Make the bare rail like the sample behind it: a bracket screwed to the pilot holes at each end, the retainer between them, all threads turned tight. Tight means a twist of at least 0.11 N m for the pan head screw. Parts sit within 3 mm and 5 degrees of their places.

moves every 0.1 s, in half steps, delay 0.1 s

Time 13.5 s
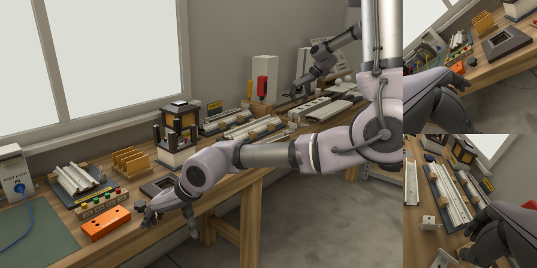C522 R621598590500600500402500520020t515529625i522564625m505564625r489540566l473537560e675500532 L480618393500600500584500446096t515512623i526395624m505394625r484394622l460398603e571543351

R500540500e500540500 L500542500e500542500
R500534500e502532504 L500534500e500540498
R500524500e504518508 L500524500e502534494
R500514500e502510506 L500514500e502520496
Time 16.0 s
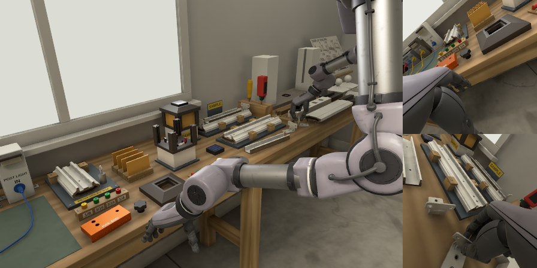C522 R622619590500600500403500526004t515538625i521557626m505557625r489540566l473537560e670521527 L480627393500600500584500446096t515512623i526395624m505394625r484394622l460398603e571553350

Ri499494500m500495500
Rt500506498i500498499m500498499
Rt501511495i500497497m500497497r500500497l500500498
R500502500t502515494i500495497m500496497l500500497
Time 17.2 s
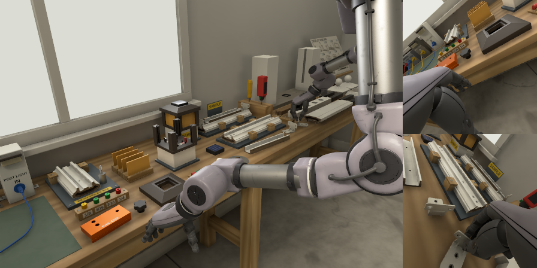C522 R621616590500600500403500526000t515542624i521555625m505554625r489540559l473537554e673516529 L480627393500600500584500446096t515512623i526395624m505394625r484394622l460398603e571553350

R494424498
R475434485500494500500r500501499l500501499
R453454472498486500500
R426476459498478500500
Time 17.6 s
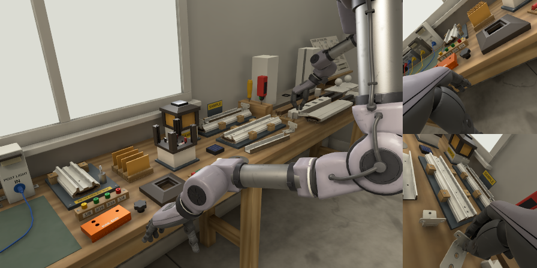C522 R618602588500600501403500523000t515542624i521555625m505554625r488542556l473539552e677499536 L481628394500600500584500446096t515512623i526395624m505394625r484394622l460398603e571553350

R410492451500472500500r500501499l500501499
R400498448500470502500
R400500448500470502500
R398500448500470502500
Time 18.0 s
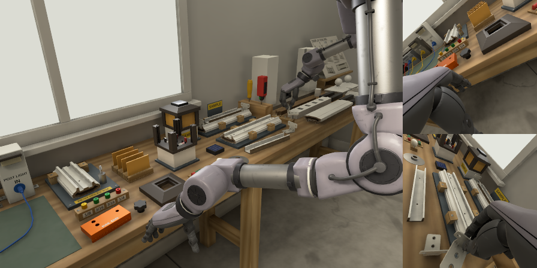C522 R599600578500600500400500503000t515542624i521555625m505554625r488543555l472540551e673514530 L481627393500600500584500446096t515512623i526395624m505394625r484394622l460398603e571553350

R400498448500470500500
R398498446500470500500
R400498448500470500500
R402500448500470500500
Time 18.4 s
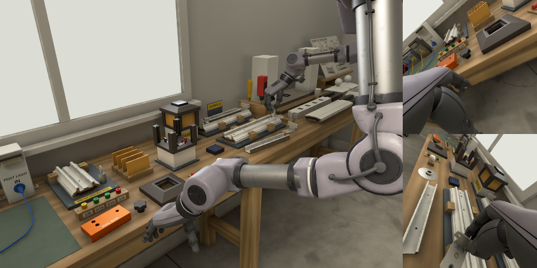C522 R578600567500600500402500481000t515542624i521555625m505554625r488543555l472540551e659534522 L480627393500600500584500446096t515512623i526395624m505394625r484394622l460398603e571553350

R400500448500470500500
R398498448500470500500
R400498448500470500500
R404498448500470500500
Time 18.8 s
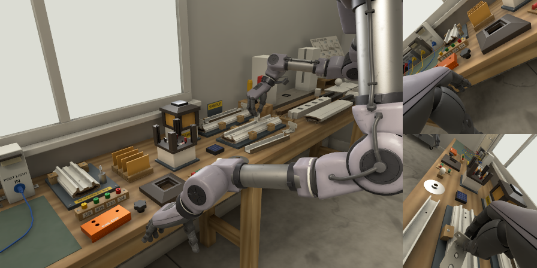C522 R557600556500600500408500460000t515542624i521555625m505554625r488543555l472540551e635547514 L480627393500600500584500446096t515512623i526395624m505394625r484394622l460398603e571553350

R402498446500470500500
R400498448500470500500
R404500452500472500500
R426506461500478500500
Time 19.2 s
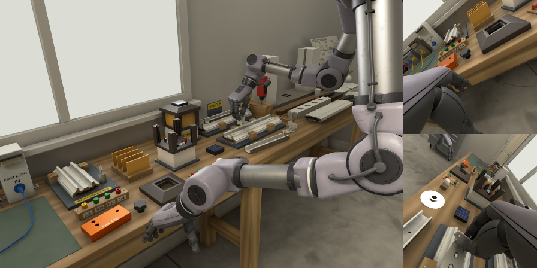C522 R536600544500600500420500441000t515542624i521555625m505554625r488543555l472540551e610549506 L480627393500600500584500446096t515512623i526395624m505394625r484394622l460398603e571553350

R453516474500486500500
R477528487
R492532496500498500500
R500522500
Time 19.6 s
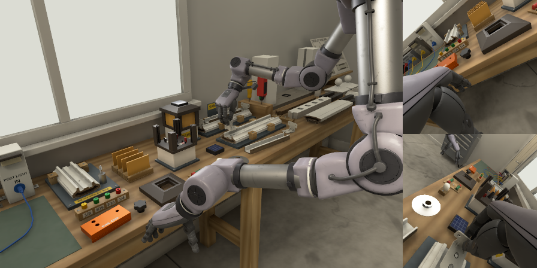C522 R527604539500600500425500434000t515542624i521555625m505554625r488543555l472540551e601548504 L480627393500600500584500446096t515512623i526395624m505394625r484394622l460398603e571553350

hold
hold
hold
R502500502502496498500
R504500502504490492500t503512496l500501500
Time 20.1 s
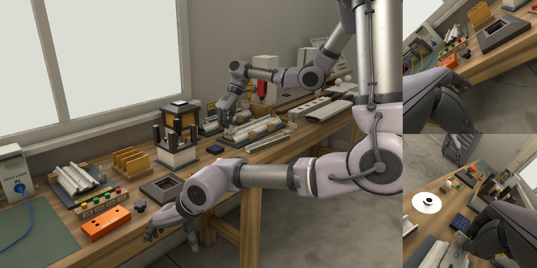C522 R527606540500600500426500433000t515542624i521555625m505554625r488543555l472540551e601548504 L480627393500600500584500446096t515512623i526395624m505394625r484394622l460398603e571553350

R502500500504488492500
R500504500
R502510500502498498500
R502512500
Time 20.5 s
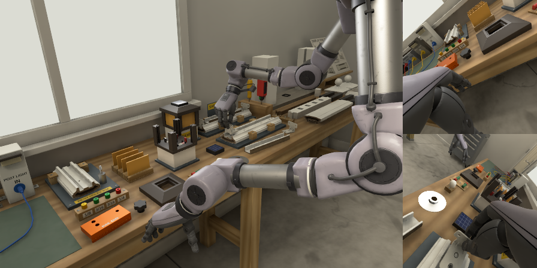C522 R528607540504600502430505429000t516542624i521555625m505554625r488543555l472541551e598547504 L481627393500600500584500446096t515512623i526395624m505394625r484394622l460398603e571553350

R500512500
R500512500
R500510500
R500510500
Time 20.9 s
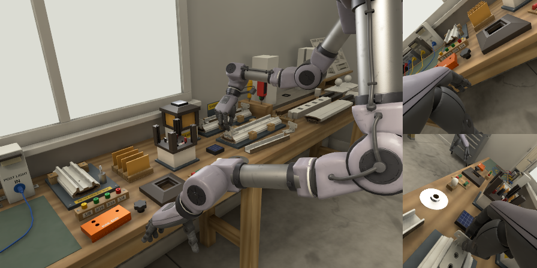C522 R528609540504600503430505429000t516542624i521555625m505554625r488543555l472541551e597547503 L480627393500600500584500446096t515512623i526395624m505394625r484394622l460398603e571553350

R500508500t501512495m500495498
R500504500
hold
hold
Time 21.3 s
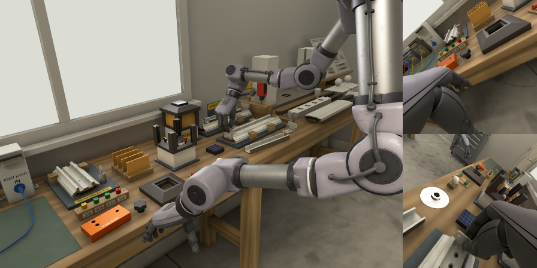C522 R528611540504600503430505429000t515542624i521555625m505554625r488543555l472541551e597547503 L480627393500600500584500446096t515512623i526395624m505394625r484394622l460398603e571553350

Rt501509497i500495498m500496498
Rt500503499i500498499m500499499
Rt500499500i500501500m500501500
hold
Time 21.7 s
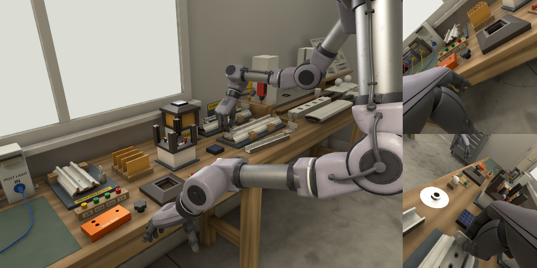C522 R528610540504600503430505429000t515540624i521556625m505555625r488543555l472541551e597547503 L480627393500600500584500446096t515512623i526395624m505394625r484394622l460398603e571553350

Ri500501500m500501500
Rt500499500i500501500m500501500
Rt500497500i500503500m500503500
Rt500492500i501506500m500506500r500499503l500499502
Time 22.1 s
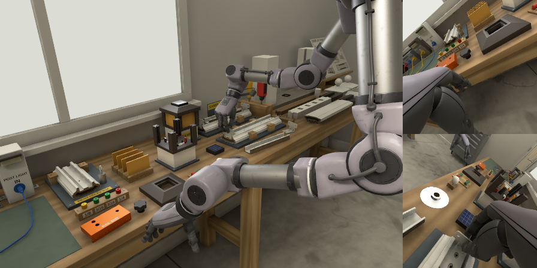C522 R528610540504600503430505429002t515539624i521557625m505556625r488543555l472541551e597547503 L480627393500600500584500446096t515512623i526395624m505394625r484394622l460398603e571553350

Rt500492500i501507500m500507500r500497506l501498505
Ri500504500r500497507l501498506
Rt500497500r500498506l500498505
Rr500500505l500499503
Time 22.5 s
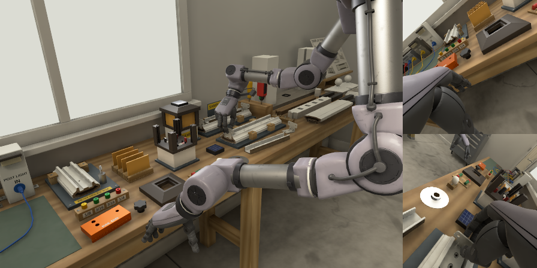C522 R528610540504600503430505429017t515531624i522563625m505563625r489540563l473538557e597547503 L480627393500600500584500446096t515512623i526395624m505394625r484394622l460398603e571553350

Rl500500502
hold
Rl500500501
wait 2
R500478500
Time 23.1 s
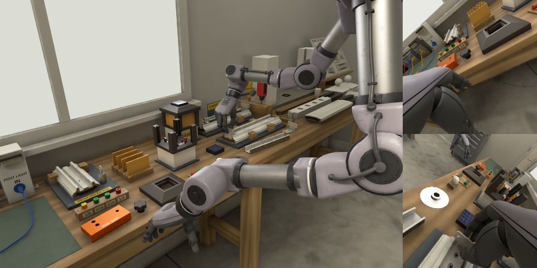C522 R528610540504600503430505429017t515531624i522563625m505563625r489540566l473538559e597547503 L480627393500600500584500446096t515512623i526395624m505394625r484394622l460398603e571553350

R500458500500502500500t500499500i500501500m500501500
R504450502500506500500
R510454504500512500500t500499500
R524472511500528500500
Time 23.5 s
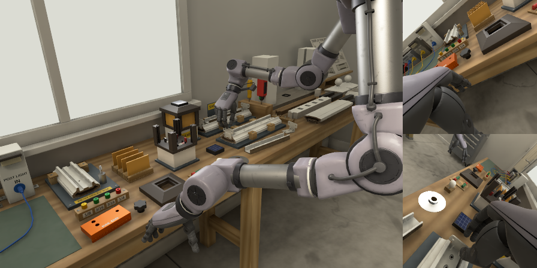C522 R528602540504600503428505431019t515530624i522564625m505564625r489540566l473538559e601548503 L480627393500600500584500446096t515512623i526395624m505394625r484394622l460398603e571553350

R539490517500546500500
R551502518500560500500
R553506520500566502500
R555506522502568502500
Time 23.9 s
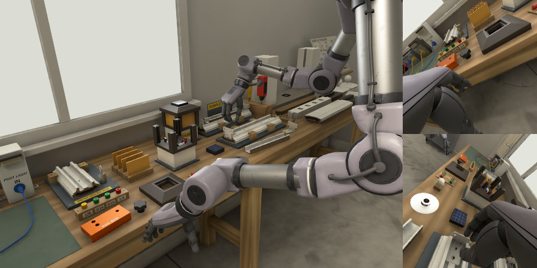C522 R537600543505600502409505460019t515530624i522564625m505564625r489540566l473538559e617553501 L481628393500600500584500446096t515512623i526395624m505394625r484394622l460398603e571553350

R555506522502568500500
R553506520502568500500
R553506520502568502500
R555506520502566502500
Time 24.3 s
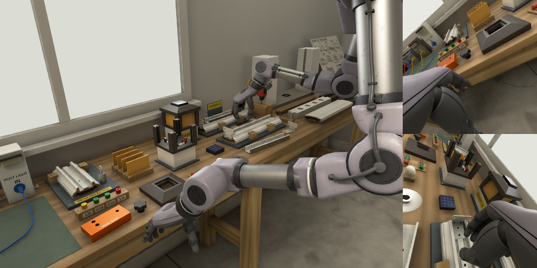C522 R548601548505600500401505509019t515530624i522564625m505564625r489540566l473538559e633554495 L480627393500600500584500446096t515512623i526395624m505394625r484394622l460398603e571553350

R555506522502566500500
R553506522502566500500
R553506520502568500500
R553506520502568500500
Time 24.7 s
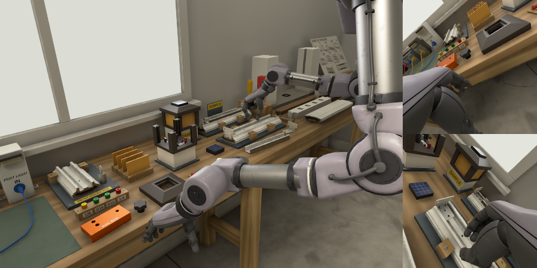C522 R560602553504600499416504554019t515530624i522564625m505564625r489540566l473538559e642554488 L480627393500600500584500446096t515512623i526395624m505394625r484394622l460398603e571553350

R553508520502568500500
R553508522502568500500
R555508520502568500500
R555506522502568498500
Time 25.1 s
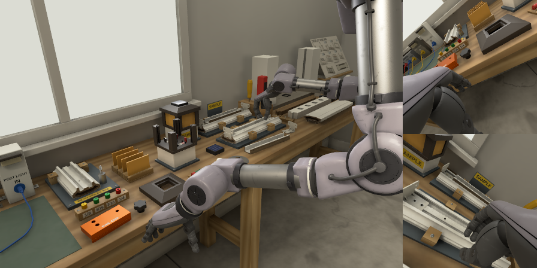C522 R571603557502600499452502588019t515530624i522564625m505564625r489540566l473538559e645554484 L480627393500600500584500446096t515512623i526395624m505394625r484394622l460398603e571553350

R555508520502568498500
R553508522502570500500
R553508520500568500500
R555506522500568498500
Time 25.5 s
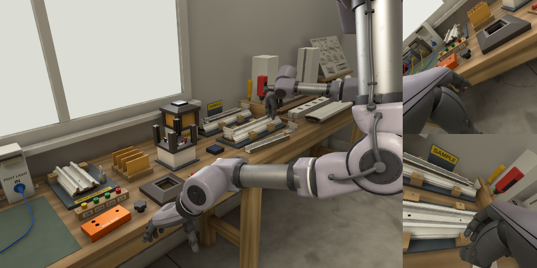C522 R584605562501600499506501600019t515530624i522564625m505564625r489540566l473538559e645554485 L480627393500600500584500446096t515512623i526395624m505394625r484394622l460398603e571553350

R553506522500568498500
R555506522502570498500
R553506520502568498500
R553506520500566498500
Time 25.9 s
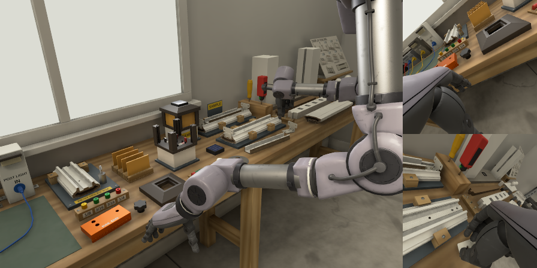C522 R594605566500600500547500588019t515530624i522564625m505564625r489540566l473538559e643554490 L480627393500600500584500446096t515512623i526395624m505394625r484394622l460398603e571553350

R553506522500566500500
R551506520500564500500
R547504518500558498500
R535504513500544498500
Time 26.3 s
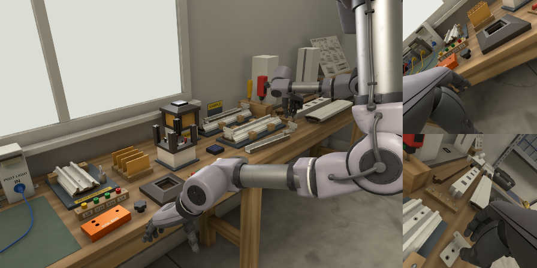C522 R605607570500600500583500556019t515530624i522564625m505564625r489540566l473538559e642552499 L481627393500600500584500446096t515512623i526395624m505394625r484394622l460398603e571553350

R522502509500528500500
R512502504500514500500
hold
hold
